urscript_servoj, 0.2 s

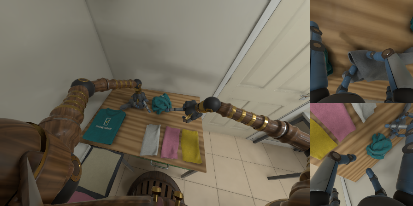R joints 60 73 -102 129 52 -66 64, 614 -122 1018, 38 32 -87, 90 10 43, 50, tips 0 -35 179, 146 0 158, 0 35 179, -144 0 160. L joints 36 79 -115 68 88 -62 0, 781 295 827, 0 0 -100, -82 57 0, 50, tips 0 35 179, 143 0 160, 0 -35 179, -146 0 157. Torso joints 432. Base. Head 11 49. Camera 115 14 1673, 64 12 -76, 18 -98 0
servoj([1.0473, 1.2727, -1.7882, 2.2548, 0.9142, -1.1530, 1.1231]) # right
rq_move(190) # right
set_thumb([0.000, -0.035, 0.179]) # right
set_index([0.146, 0.000, 0.158]) # right
set_middle([0.000, 0.035, 0.179]) # right
set_ring([-0.144, 0.000, 0.160]) # right
servoj([0.6366, 1.3752, -2.0141, 1.1937, 1.5383, -1.0878, -0.0003]) # left
rq_move(190) # left
set_thumb([0.000, 0.035, 0.179]) # left
set_index([0.143, 0.000, 0.160]) # left
set_middle([0.000, -0.035, 0.179]) # left
set_ring([-0.146, 0.000, 0.157]) # left
set_torso([0.432])
set_base([0.000, 0.000, 0.0000])
set_head([0.1844, 0.8549])

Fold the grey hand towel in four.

set_thumb([0.000, -0.034, 0.179]) # right
set_index([0.146, 0.000, 0.157]) # right
set_ring([-0.147, 0.000, 0.157]) # right
servoj([0.6305, 1.3574, -2.0158, 1.1750, 1.5272, -1.0777, -0.0036]) # left
set_index([0.147, 0.000, 0.156]) # left
set_base([0.000, 0.000, -0.0001])
